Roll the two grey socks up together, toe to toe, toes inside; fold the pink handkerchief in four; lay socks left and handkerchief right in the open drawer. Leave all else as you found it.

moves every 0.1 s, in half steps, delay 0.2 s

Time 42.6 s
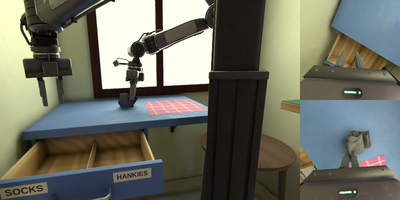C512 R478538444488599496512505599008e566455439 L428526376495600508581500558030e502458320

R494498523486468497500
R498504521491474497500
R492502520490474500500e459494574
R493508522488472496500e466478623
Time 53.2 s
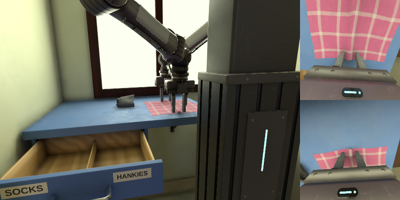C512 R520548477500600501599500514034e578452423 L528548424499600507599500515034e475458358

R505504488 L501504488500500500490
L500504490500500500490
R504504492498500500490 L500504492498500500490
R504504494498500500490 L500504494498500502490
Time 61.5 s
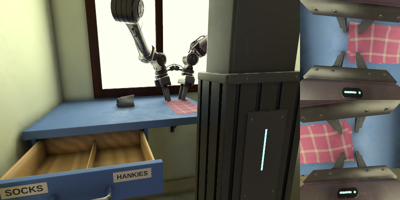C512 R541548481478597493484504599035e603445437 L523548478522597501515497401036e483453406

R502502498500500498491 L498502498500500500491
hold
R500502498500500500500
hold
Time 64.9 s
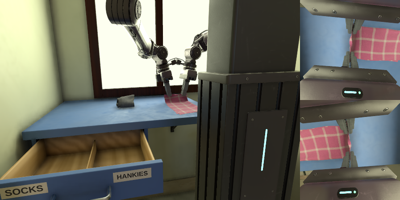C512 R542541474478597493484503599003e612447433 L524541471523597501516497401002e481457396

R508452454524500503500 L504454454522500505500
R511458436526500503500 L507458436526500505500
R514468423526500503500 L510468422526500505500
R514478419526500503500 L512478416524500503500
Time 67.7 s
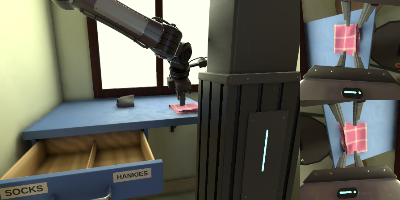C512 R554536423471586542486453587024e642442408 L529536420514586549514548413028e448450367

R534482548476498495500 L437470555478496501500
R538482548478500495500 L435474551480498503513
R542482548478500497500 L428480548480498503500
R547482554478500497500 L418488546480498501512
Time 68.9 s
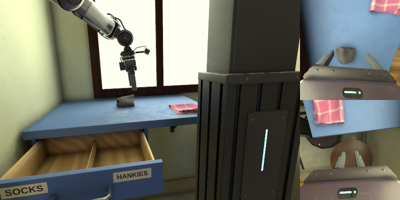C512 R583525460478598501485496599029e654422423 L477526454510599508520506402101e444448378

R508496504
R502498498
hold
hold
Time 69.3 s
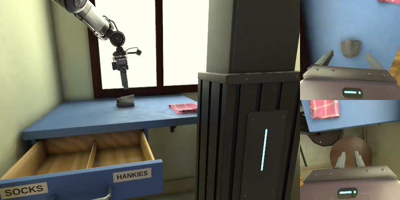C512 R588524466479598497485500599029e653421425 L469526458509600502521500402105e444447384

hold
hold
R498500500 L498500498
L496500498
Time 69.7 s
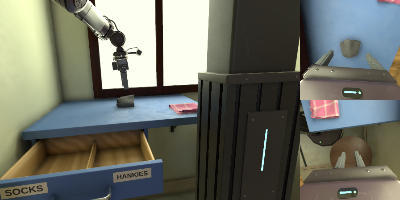C512 R588524466479598497485499599029e653421425 L470526457509600502521500402105e444447384

hold
hold
hold
L500512500
L502528500500500500504
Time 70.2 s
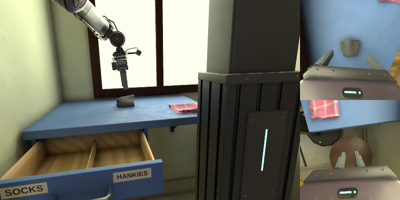C512 R588524466479598497485499599029e653421426 L469526457509600502521500402105e444447384

L502548498
L502562498
L500568498
L500562500
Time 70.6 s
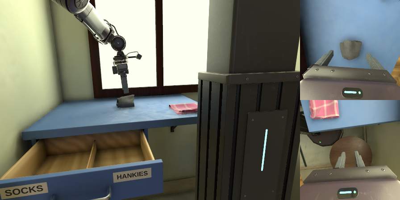C512 R588524466479598497485499599029e653421426 L469533458509600502521500402105e445448385

L500548498
L500532498502500500483
L500516496
L500504494500500500465
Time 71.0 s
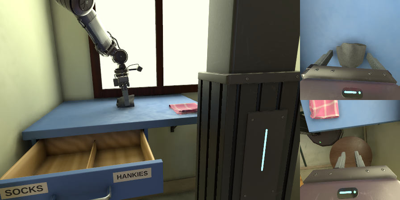C512 R588524466479598497485499599029e653421426 L470546458509600501521500402109e447449387

L500500492
L500498492500500500460
L500498492500500500490
L500498494500500500490
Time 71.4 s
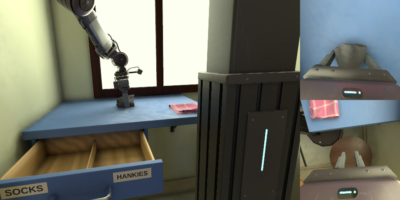C512 R588524466479598497485499599029e653421426 L470548457509600502521500402085e448449386

L500498494500500500490
L500498494500500500490
L500498496500500500490
L500496498502500500490
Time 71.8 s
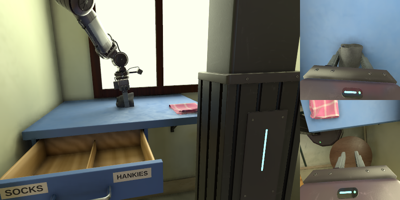C512 R588524466479598497485499599029e653421426 L470548456509600502521500402055e447449385

L500494498
L498492496
L496490494
L494486492
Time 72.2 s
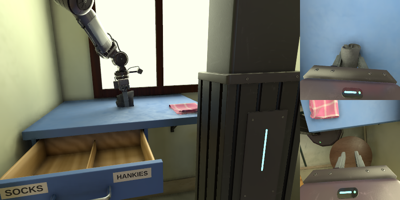C512 R588524466479598497485499599029e653421426 L470548456509600502521500402040e447449385

L493476486
L489468483
L489472485
L493482488
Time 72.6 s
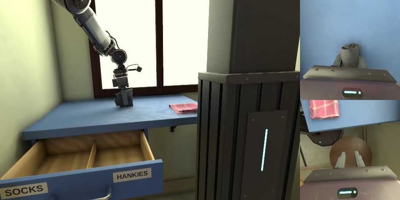C512 R588524466479598497485499599029e653421426 L469544454509600502521500402040e445448382

L496490494
hold
hold
hold
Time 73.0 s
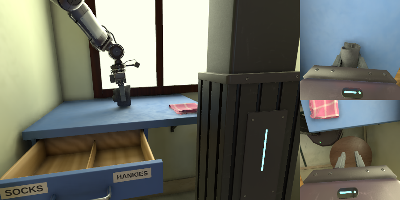C512 R588524466479598497485499599029e653421426 L467540452509600502521501402040e443447380

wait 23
L493498488498496500500
L485498473498490502500
L474500451498480502500
L461500430498472504500
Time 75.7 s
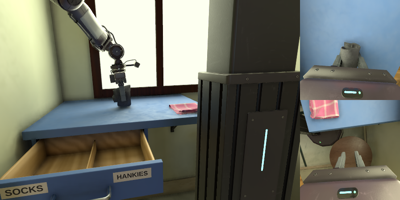C512 R588524466479598497485499599029e653421426 L467540451509600502522500402040e443447379

L450498411498464504500
L445498401496460504500
L443500397496458504500
L443500397496458504500
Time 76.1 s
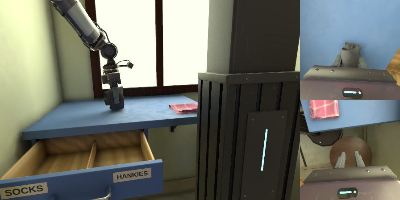C512 R588524466479598497485499599029e653421426 L459540437506600501541499409040e438443366

L443500397494458504500
L443500397494458506500e489454433
L445500395496458506500
L447502395496458504500
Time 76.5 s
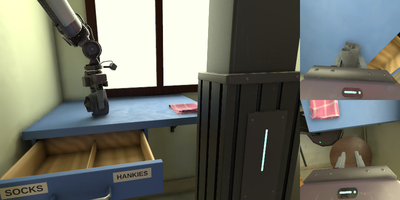C512 R588524466479598497485499599029e653421426 L446540415503600499568497427040e432433350

L449510397496460504500
L455516400496462506500
L463522402496464506500
L469528404496466504500
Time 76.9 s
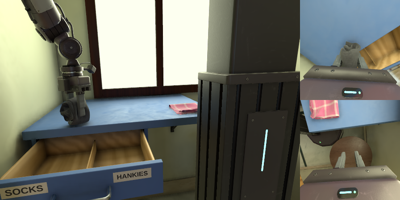C512 R588524466479598497485499599029e653421426 L434541392500600496588498452040e431422336

L474540413496470502500
L480554427496476502500
L488568453498484502500
L497574480500492502500
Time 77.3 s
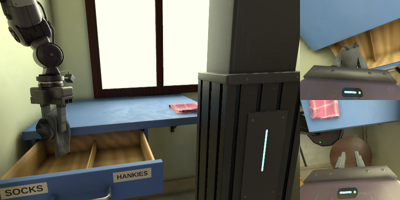C512 R588524466479598497485499599029e653421426 L427548372499600493597499476040e435420329

L508570492
L518560495
L528548495
L532542494
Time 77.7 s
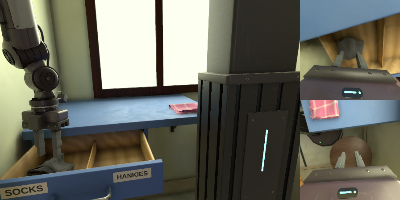C512 R587524466479598497485499599029e653421426 L426563365499600492599500484040e441430332

L526534493
L518524495
L512512499
hold
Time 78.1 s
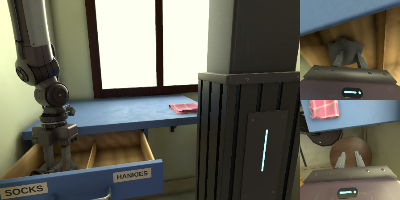C512 R588524466479598497485499599029e653421426 L432573364499600492599500484040e446437336

hold
hold
hold
hold
L506504496500500496513
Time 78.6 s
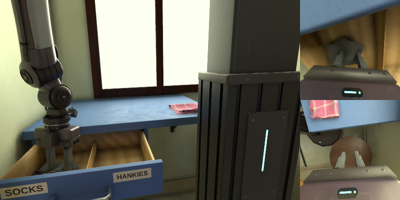C512 R588524466479598497485499599029e653421426 L432574364497600491599501484040e447438336

L506502496500500496526
L506500496
L504498496500500498540
L502498498
L500494498
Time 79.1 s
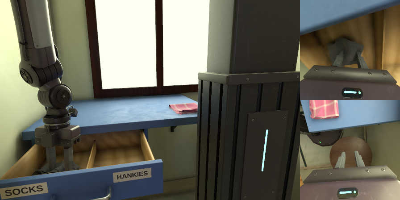C512 R588524466479598497485499599029e653421426 L433573364498600491599501484045e446437335

L498482500
L496468500
L496446500
L502426502500500500495
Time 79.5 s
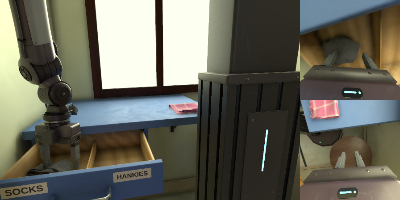C512 R588524466479598497485499599029e653421426 L433571364498600491599500484080e446436334

L515418515502498500500
L534418532502496500487
L554422551502496500500
L569428565504494500485
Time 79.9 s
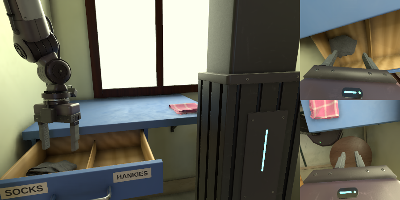C512 R588524466479598497485499599029e653421426 L435555367498600492599501485080e441425327

L581438570504492502500
L589448568504492502496
L597462569504492502500
L605476565504492502500
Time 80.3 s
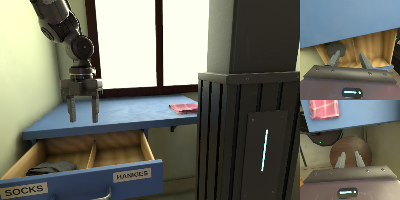C512 R588524466479598497485499599029e653421426 L450540381497600494599502489058e442422324

L611486564504492502500
L613492560504492500496
L611494560506492500500
L611494562506492500500
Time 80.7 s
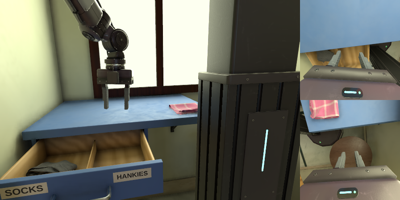C512 R588524466479598497485499599029e653421426 L473535395496600497600504496054e450431326

L609494559504492502500
L609494559504494502497
L611494560504494500500
L613494558504492500500
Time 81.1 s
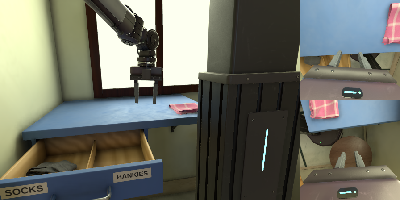C512 R588524466479598497485499599029e653421426 L498534409494600500600506502050e454444338

L611494558504492500500
L609494557506492500496
L611492558506492500500
L609492559504494502500
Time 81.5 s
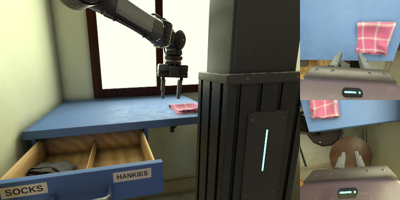C512 R588524466479598497485499599029e653421426 L522533423493600502599507508047e462455357

L600494553504494500500
L584494544504494500500
L557496529502496500500
L533496518502498500497
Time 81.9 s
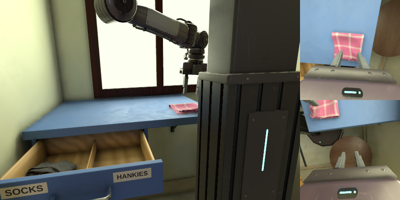C512 R588524466479598497485499599029e653421426 L545532435491599505599508514047e478460376

L514498505
L502498500
L498498498500500498500
hold
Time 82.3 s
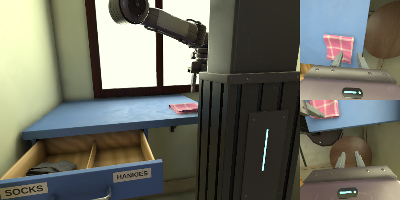C512 R588524466479598497485499599029e653421426 L552531439490599506598509515044e485460383

hold
hold
L496512498500498500500
R498498498 L494526496500496500500
L494542492500496500500
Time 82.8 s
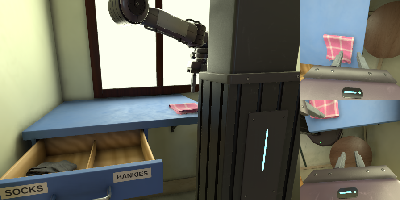C512 R588524466479598497485499599029e653421426 L552531439491599506599508515044e485460382

L493552490500494500500
L494552492
L496544496
L498534498
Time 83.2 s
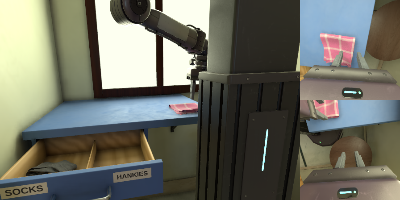C512 R588524466479598497485499599029e653421426 L551540438491599505598508519044e487460382

L498524498
L498512498
hold
L498506498502500500490
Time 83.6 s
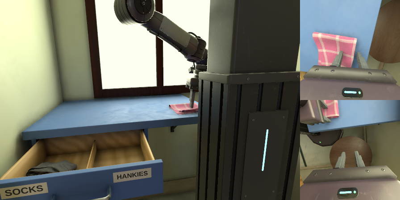C512 R588524466479598497485499599029e653421426 L551548437491599505598508519043e489460383

hold
hold
hold
L492504498
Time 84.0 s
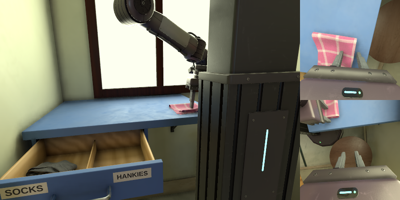C512 R588524466479598497485499599029e653421426 L551548437491599506598507519043e489460383

hold
L490504498500498502489
L484504497
L480504495500500502490
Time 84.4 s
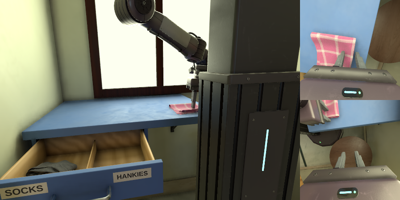C512 R588524466479598497485499599029e653421426 L551548437492599506598507519033e489460383

L480504495500500502490
L482504493500500502494
L482504493500500502494
L486504493e490500504
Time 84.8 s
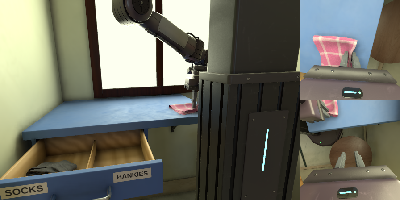C512 R588524466479598497485499599029e653421426 L549548437492599506598507520013e488460382

hold
L492504496
hold
hold
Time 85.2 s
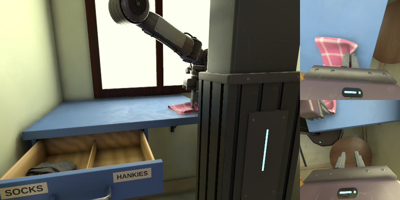C512 R588524466479598497485499599029e653421426 L547548437491599506598508520005e486460382

L492494496
L488482495
L488466495500500500495
L486456495
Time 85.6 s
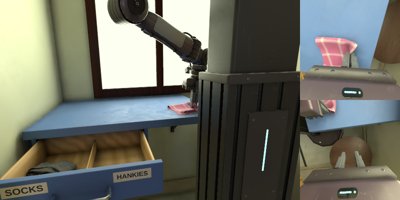C512 R588524466479598497485499599029e653421426 L546547437491599506598508520004e485460381

L488460495
L490472498
L496486498
hold
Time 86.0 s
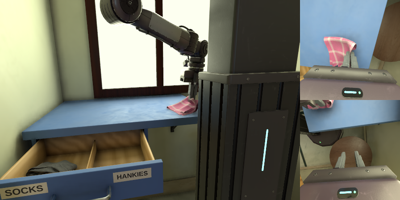C512 R588524466479598497485499599029e653421426 L544539436491599505598508520002e481460379

hold
hold
L498498498
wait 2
L492490494498500498500
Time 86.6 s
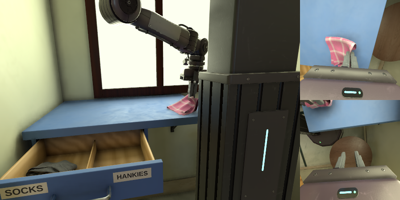C512 R588524466479598497485499599029e653421426 L544538436491599505598508520002e480460379

L485476489
L475458483496500496500
L467444478494500494500
L462444466492500494500
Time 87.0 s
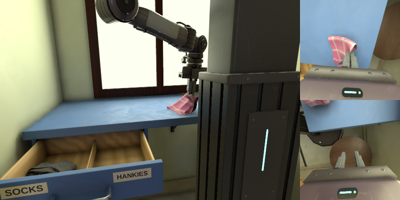C512 R588524466479598497485499599029e653421426 L542535435492600504598507520002e478460376

L456450456494500496500
L453466436494502496500
L448482419
L446494409496500498500
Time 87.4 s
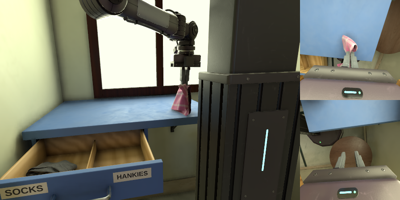C512 R588524466479598497485499599029e653421426 L533523427497600500598503519002e473459364

L447498407
L447500405498500498500
L447502405498500498500
L448508409496500498500
